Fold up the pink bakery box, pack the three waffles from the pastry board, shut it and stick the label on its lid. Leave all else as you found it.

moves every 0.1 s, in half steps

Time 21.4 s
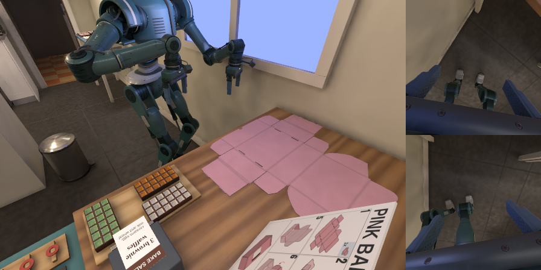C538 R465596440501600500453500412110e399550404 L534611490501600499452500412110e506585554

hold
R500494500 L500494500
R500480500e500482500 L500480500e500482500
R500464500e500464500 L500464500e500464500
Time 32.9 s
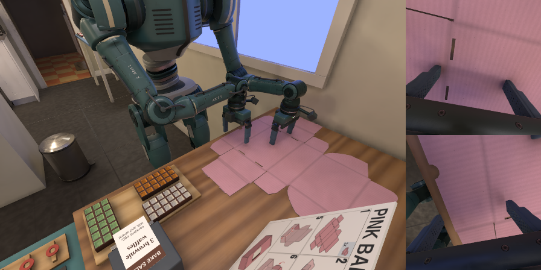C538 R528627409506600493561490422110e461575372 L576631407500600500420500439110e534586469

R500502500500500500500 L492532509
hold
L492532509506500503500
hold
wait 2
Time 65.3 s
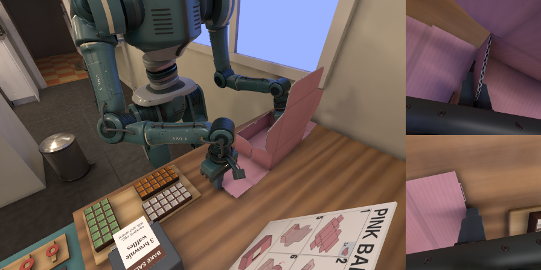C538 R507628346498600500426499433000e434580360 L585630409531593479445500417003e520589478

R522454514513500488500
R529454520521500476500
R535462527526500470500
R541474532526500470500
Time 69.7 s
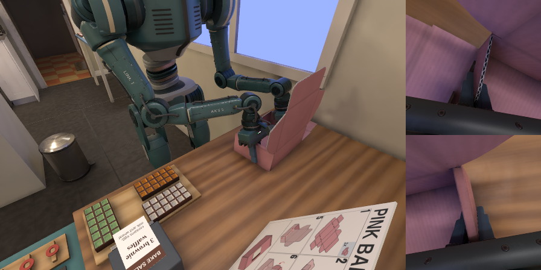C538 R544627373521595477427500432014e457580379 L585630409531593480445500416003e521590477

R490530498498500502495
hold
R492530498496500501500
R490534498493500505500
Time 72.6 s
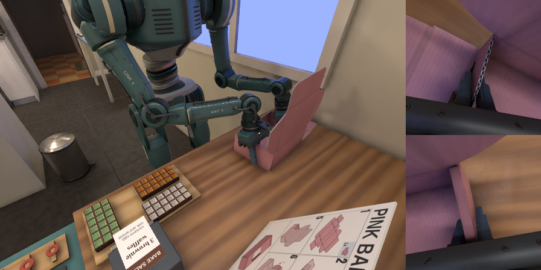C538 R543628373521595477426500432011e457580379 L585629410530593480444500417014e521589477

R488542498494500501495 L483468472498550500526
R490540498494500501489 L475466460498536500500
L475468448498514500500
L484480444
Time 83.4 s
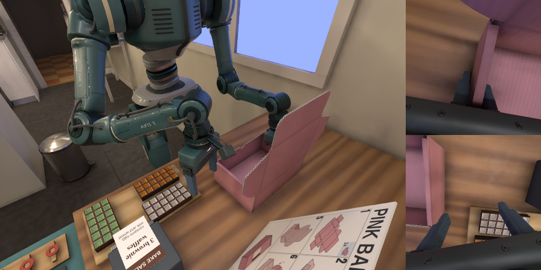C538 R495605332508600495451499413084e421574349 L566629373521595477421503439014e522587452

R458510498507438507500 L502514502500498502500
R457508500507440505500 L502510498
R455508499507440505500 L505508497
R456508497507438505500
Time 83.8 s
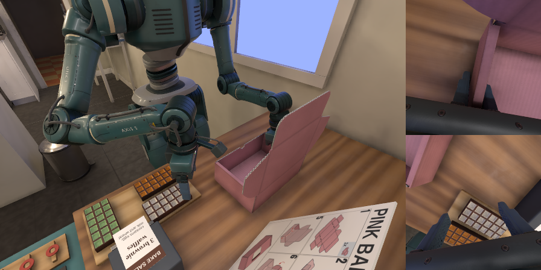C538 R485607332504600502496502400084e411569345 L566629373520595478421502439014e522587452

R456510497507438505500
R454510497507440507500
R454510497507440507500
R454510497507438505500
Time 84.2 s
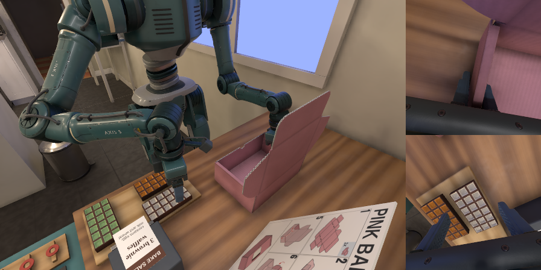C538 R475609331497600506541507409084e403564342 L566629373521595477421502439014e522587452

R458508498507442505500 L500512500498500500500
R474506499506464503500
hold
hold
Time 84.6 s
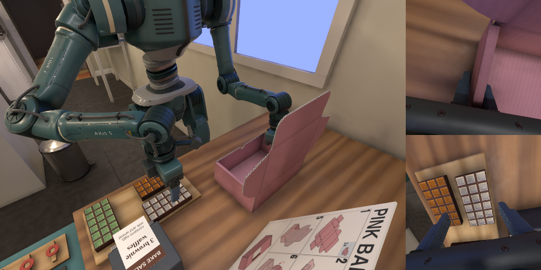C538 R470610331494600508560510421084e399560340 L566629373521595477421502439014e522587452

hold
hold
hold
R498500500
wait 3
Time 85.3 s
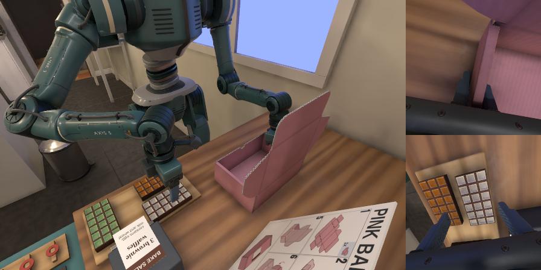C538 R469610331494600508560510420084e398560340 L566629373521595477421502439014e522587452

R501532494498498500494
R500560488498496500500
R500560492
R501546496
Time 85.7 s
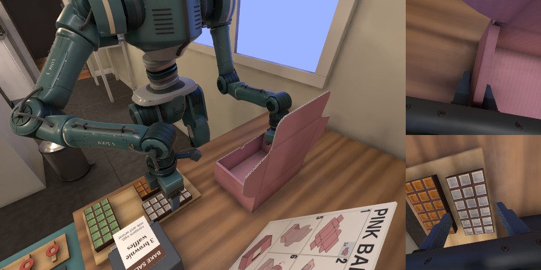C538 R469620330494600507561509421078e399562342 L566629373521595477421502439014e522587452

R500538500
R500532500
R500520500
hold
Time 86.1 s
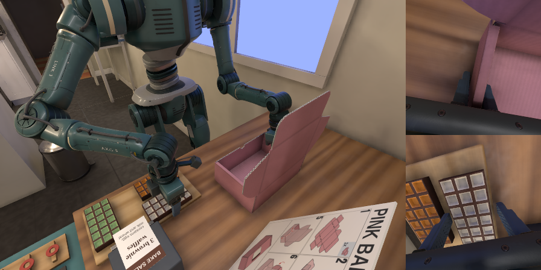C538 R469626330494600507561509421078e399564343 L566629373521595477421502439014e522587452

hold
R500500498500500500476
hold
hold
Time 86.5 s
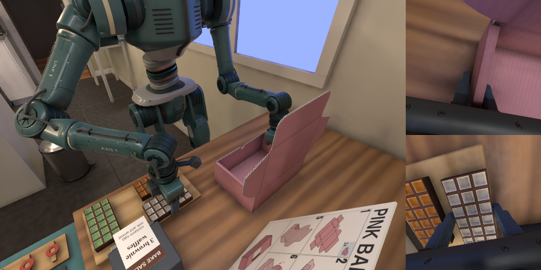C538 R469626330494600507561509421065e399564343 L566629373521595477421502439014e522587452

hold
hold
hold
hold
hold
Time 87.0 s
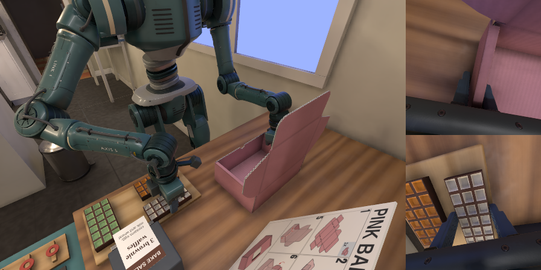C538 R469626330495600506561508421056e399564343 L566629373521595477421502439014e522587452

R504474501500502500500 L500506500500500500510
R511446504500508500500 L500498498500500500516
R531428510500528500500 L501486496
R549424520500548500500 L500470498498500500513
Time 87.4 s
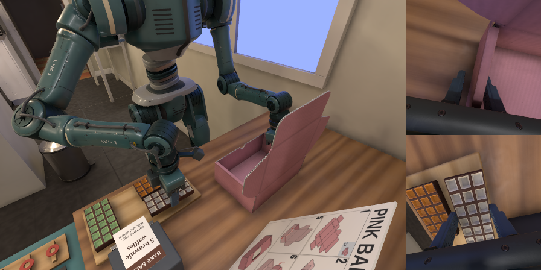C538 R472616331495600507553509416055e401563342 L566628372521595478421503439030e522587452

R560428526498556500500e551508490 L497440504498500502500
R566440529498556500500e555494478 L496412509
R573458531500552500500e563482472 L501404515497504504500
R581474534500546500500e571478473 L508408520495512505500
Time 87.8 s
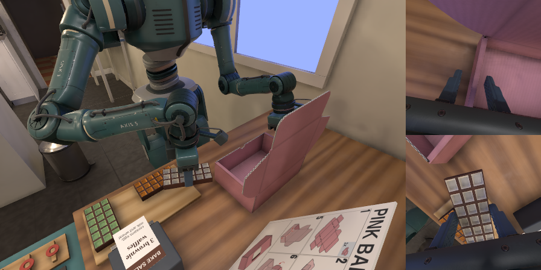C538 R486603337499600508515508401055e413562338 L566611374519595476420501440041e524586450

R586490537498542500500e578490487 L524420535495530507500
R590498538498540500500e584508506 L537432548492548511517
R594502541500540500500e588518521 L547438550489556512500
R594502541500540500500e588516528 L550442546490558510500e578476530
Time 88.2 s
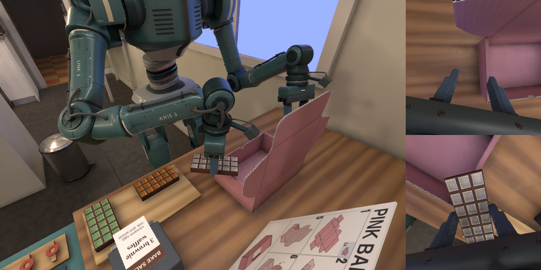C538 R506601346501600508483508402055e432562338 L573595384504594466406492467055e535584455

R592504540498540500500 L549452532486558508500e590468542
R592504540498542498500 L546462517482556507500e596458553
R592502538498542498500 L543466508480554506500e592450553
R590502538498540500500 L542466504478554506500e585442543
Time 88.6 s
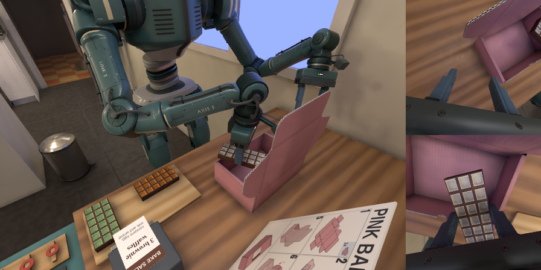C538 R527602354503600507453508412055e451564346 L583586388483589458402487511058e555575464

R592502540498540500500 L539470498479554504500e576436529
R592502540498540498500 L535476488479554504500e558440503
R592500538498540498500 L527488469479554502500e537454467
R585502535498538498500 L516498448478556500500
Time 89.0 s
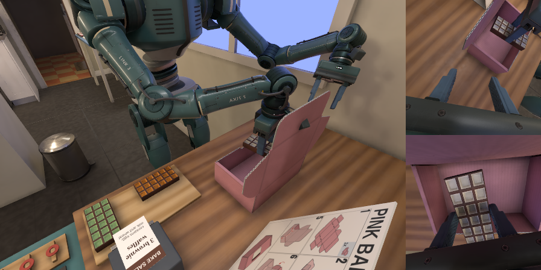C538 R547602363505600506429508430055e469560357 L591581385463582456415489552058e568562465

R553500521500524498500 L509508434476556497500
R517500505 L505510434478550496500
L500506457486530497500
hold
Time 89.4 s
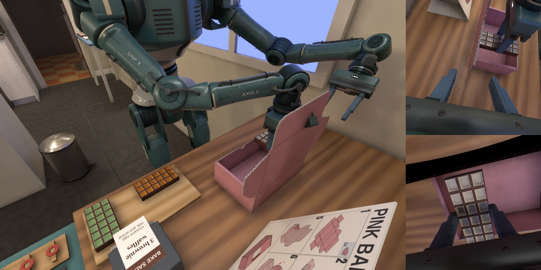C538 R554602366506600505422508438055e475557361 L592582373449576460438499579058e571554449

hold
L500502502500500498500
hold
hold
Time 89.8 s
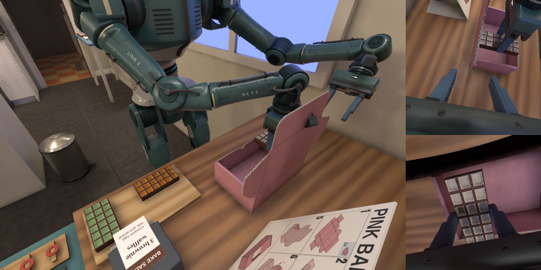C538 R554602366507600505422508438055e475557361 L592582373449577460439500579058e570554450

hold
L498498500
R500498502 L498496500
hold
hold
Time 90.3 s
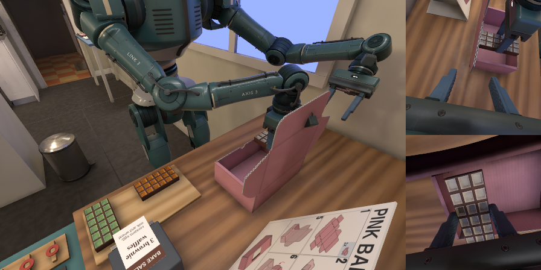C538 R553602366507600505422508438055e475557361 L592582373449577461439500579058e570554450

R500536500
R502570500
R504580503
R505572505
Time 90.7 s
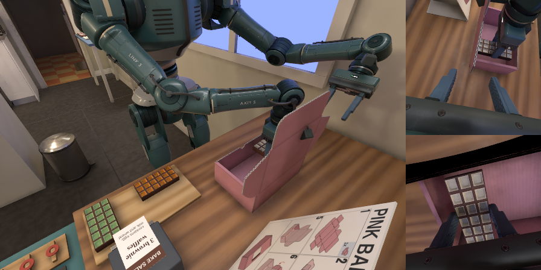C538 R554614366506600506422508438055e475560364 L592582373449577460439500579058e570554450

R507562507
R510552510
R509540508
R506528503498502500514
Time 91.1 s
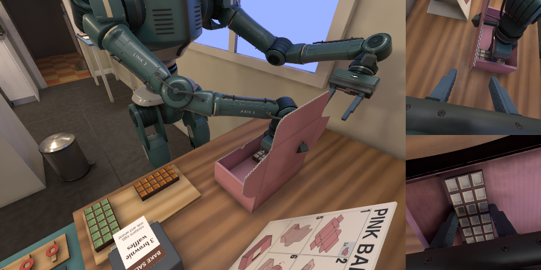C538 R556626368506600506422508438055e478560370 L592582373449577460439500579058e570554450

R502514502
R500504500
hold
R500496498
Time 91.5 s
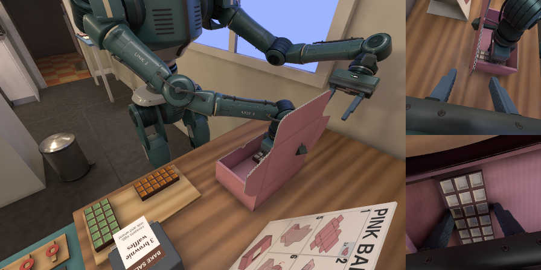C538 R556628368506600505421508439069e479559371 L592582373449577460439500579058e570554450

R498476498
R496450497
R493422495500500502500
R490406490497500504515e493486464
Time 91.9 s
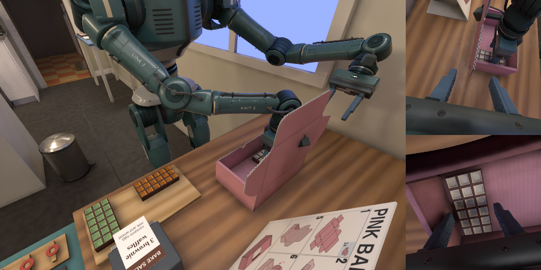C538 R555617368506600504421508439069e476560367 L592582373449577460439500579058e570554450

R475418481497500506500
R455440469497500506500
R434466454
R419488445499500504500
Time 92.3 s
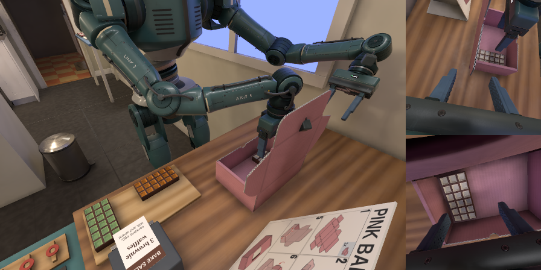C538 R546603361504600502421504438084e469561357 L592582373449577460439500579058e570554450

R412498440
R410500440499500504500
R410498440499500504500
R411498444497498504500
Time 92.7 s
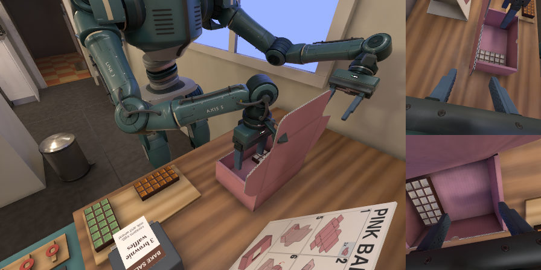C538 R527603348502600501421502438084e452565348 L592582373449577460439500579058e570554450

R411502454497492504500e418500461
R411504466497484504500e415484455
R416506481499464504500e416480459
R420508494500444502500
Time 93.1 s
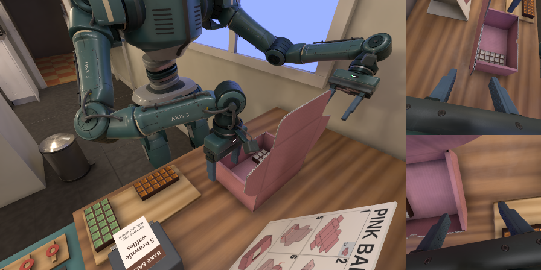C538 R507604340500600499431499427084e433563339 L592582373449577460439500579058e570554450

R422512505498436502500
R420512511498434502500
R420512513498434502500
R420512513498434502500
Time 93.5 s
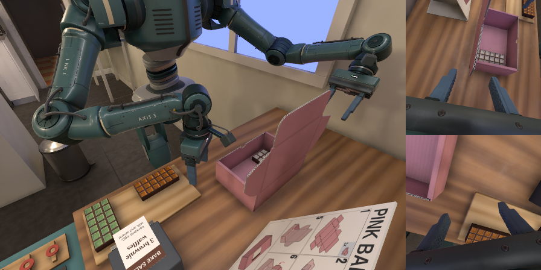C538 R490606342501600496475496403084e415560336 L592582373449577460439500579058e570554450

R420514513498434502500
R422514515498436502500
R422512515498436502500
R420512513498434502500
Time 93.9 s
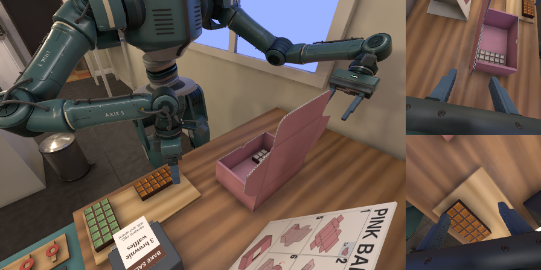C538 R472609345503600493524493403084e396552335 L592582373449577460439500579058e570554450

R420512513498434502500
R426512514498438502500
R453508509500462502500
hold
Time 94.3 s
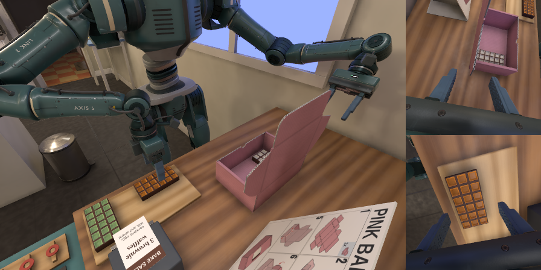C538 R458612348505600493561491422084e382542337 L592581373449577460439500579058e570554450

R500500500500498500500
hold
hold
R499528504
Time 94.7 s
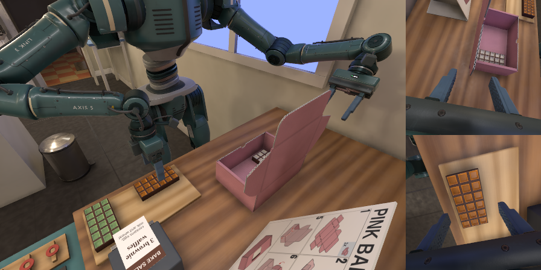C538 R458612348505600493562491422084e382542337 L592582373449577460439500579058e570554450

R498556508
R497558506
R498544502
R500534502
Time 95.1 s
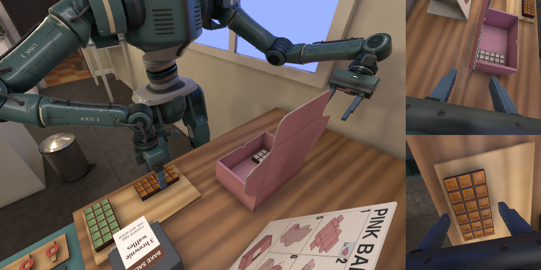C538 R457623349505600493562491422084e383546339 L592582373449577460439500579058e570554450

R500528500
R500518498
R500506500
hold
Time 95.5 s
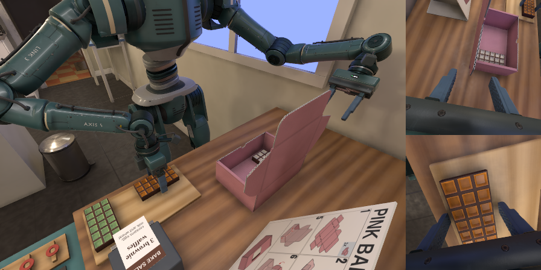C538 R457627349505600493562491422084e384548340 L592582373449577460439500579058e570554450

R500500500500502500471
R500500500
R500500500500500500500
hold
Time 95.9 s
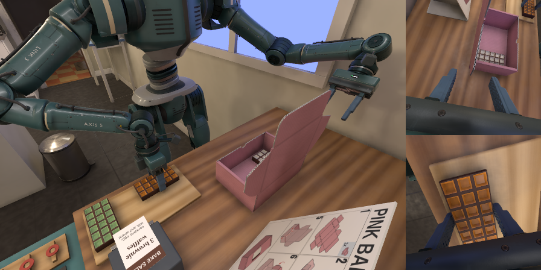C538 R457627349505600493561491422065e384548340 L592582373449577460439500579058e570554450

hold
hold
hold
hold
